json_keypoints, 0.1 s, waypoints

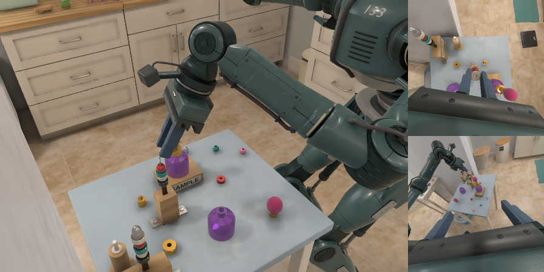R 347 -134 357, 54 64 -55, 71 -69 -12, 110. L 607 251 197, 45 5 -89, 9 -100 -1, 20. Base. Camera 606 738 590, -12 -78 -61, -99 17 -3
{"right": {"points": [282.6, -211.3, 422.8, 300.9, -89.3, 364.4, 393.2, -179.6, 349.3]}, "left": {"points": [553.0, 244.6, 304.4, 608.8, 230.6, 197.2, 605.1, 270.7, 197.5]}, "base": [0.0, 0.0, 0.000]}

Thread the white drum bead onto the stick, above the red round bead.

{"left": {"points": [555.7, 245.9, 303.9, 611.2, 234.2, 196.8, 608.4, 268.1, 197.0]}, "base": [0.0, 0.2, -0.001]}
